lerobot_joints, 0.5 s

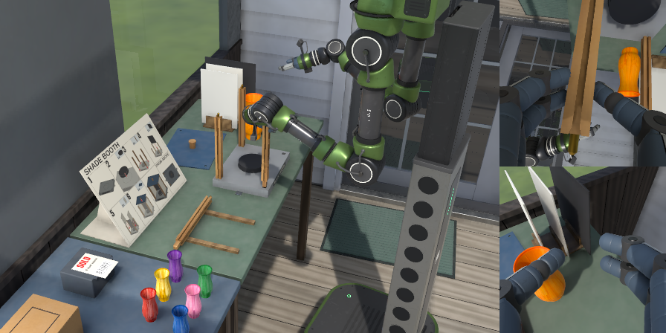R joints 21 -6 119 47 -64 60, 600 -334 1148, 84 -29 -47, -31 -95 4, 32, tips 0 -25 146, 12 23 146, -12 23 147. L joints 4 -10 125 32 -70 -155, 464 90 1111, 6 -72 -69, 99 15 -6, 15, tips 0 15 145, 12 -17 146, -12 -18 147. Torso joints 790. Base. Camera -376 1708 2123, 41 -73 -54, -87 -49 1
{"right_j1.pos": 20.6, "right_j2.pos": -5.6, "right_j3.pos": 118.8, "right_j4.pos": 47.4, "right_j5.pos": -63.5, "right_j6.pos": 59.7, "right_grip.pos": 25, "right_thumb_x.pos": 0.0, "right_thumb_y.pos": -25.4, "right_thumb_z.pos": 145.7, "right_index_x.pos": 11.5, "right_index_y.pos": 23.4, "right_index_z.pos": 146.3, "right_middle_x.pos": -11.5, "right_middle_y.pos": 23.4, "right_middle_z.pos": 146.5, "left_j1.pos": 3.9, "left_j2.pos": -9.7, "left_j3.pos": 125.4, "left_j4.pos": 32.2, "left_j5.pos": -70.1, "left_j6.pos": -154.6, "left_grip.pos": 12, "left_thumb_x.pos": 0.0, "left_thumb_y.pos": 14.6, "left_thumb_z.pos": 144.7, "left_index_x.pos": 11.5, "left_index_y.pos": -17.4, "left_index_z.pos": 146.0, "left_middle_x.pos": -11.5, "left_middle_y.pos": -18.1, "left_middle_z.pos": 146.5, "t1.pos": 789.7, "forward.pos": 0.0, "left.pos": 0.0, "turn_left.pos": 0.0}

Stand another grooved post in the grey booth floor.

{"right_j1.pos": 20.5, "right_j2.pos": -5.5, "right_j3.pos": 118.7, "right_j4.pos": 47.3, "right_j5.pos": -63.5, "right_j6.pos": 59.8, "right_grip.pos": 25, "right_thumb_x.pos": 0.0, "right_thumb_y.pos": -25.4, "right_thumb_z.pos": 145.0, "right_index_x.pos": 11.5, "right_index_y.pos": 23.8, "right_index_z.pos": 146.4, "right_middle_x.pos": -11.5, "right_middle_y.pos": 23.7, "right_middle_z.pos": 146.6, "left_j1.pos": 4.1, "left_j2.pos": -11.0, "left_j3.pos": 121.3, "left_j4.pos": 33.6, "left_j5.pos": -65.7, "left_j6.pos": -157.9, "left_grip.pos": 0, "left_thumb_x.pos": 0.0, "left_thumb_y.pos": -8.7, "left_thumb_z.pos": 132.7, "left_index_x.pos": 11.5, "left_index_y.pos": 3.2, "left_index_z.pos": 136.7, "left_middle_x.pos": -11.5, "left_middle_y.pos": 3.7, "left_middle_z.pos": 137.5, "t1.pos": 789.6, "forward.pos": 0.1, "left.pos": 0.1, "turn_left.pos": 0.0}
